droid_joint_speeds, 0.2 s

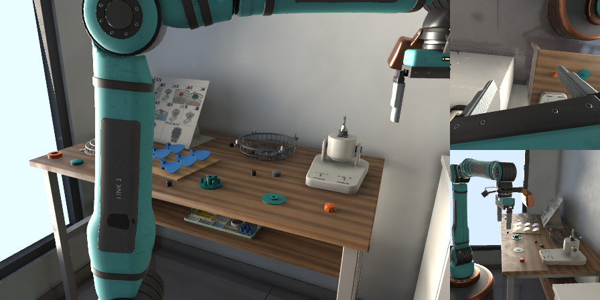R joints 79 0 89 0 91 -79, 176 -584 299, 0 0 -100, 0 100 0, 110. Base. Camera -497 -293 441, 94 14 -32, 14 -99 0

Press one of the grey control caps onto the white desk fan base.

[-0.15, -0.05, -0.08, -0.01, 0.14, -0.37, 0.36, 0.000, 0.000, 0.00]
